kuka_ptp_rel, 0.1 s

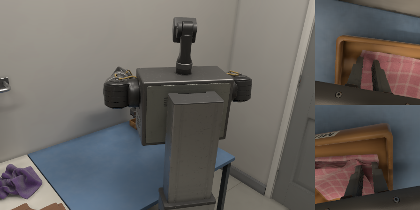R joints 80 -8 -116 71 -64 -19 140, 553 15 829, 30 -5 -95, -49 85 -19, 18. L joints 82 -4 -127 45 -47 11 -7, 675 69 829, 20 -8 -98, 38 -91 16, 18. Torso joints 799. Base. Camera -1062 354 1755, 89 -20 -41, -21 -98 4

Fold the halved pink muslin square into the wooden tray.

R: PTP_REL {A1 -0.08, A2 0.94, A3 0.62, A4 0.51, A5 1.13, A6 0.69, A7 -0.83}
L: PTP_REL {A1 -0.27, A2 -1.74, A3 -1.48, A4 -2.88, A5 -1.66, A6 2.13, A7 -0.54}
